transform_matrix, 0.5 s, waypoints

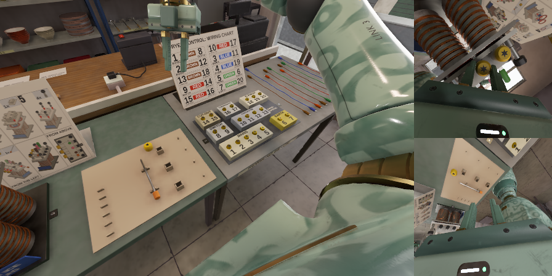R 533 -195 326, -28 27 -92, -70 -72 1, 30. L 518 439 189, 31 -91 -26, 66 1 75, 32. Base. Camera 150 -42 518, 54 -35 -76, -54 -84 0
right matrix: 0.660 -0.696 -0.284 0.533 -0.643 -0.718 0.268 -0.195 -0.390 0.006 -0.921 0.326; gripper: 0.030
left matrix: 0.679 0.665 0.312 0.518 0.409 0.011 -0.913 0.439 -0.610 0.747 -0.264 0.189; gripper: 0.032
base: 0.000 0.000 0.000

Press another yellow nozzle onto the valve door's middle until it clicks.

right matrix: 0.663 -0.698 -0.271 0.532 -0.644 -0.716 0.269 -0.194 -0.381 -0.004 -0.924 0.327
left matrix: 0.684 0.663 0.304 0.519 0.397 0.011 -0.918 0.437 -0.612 0.749 -0.256 0.191; gripper: 0.022
base: 0.000 0.000 0.002
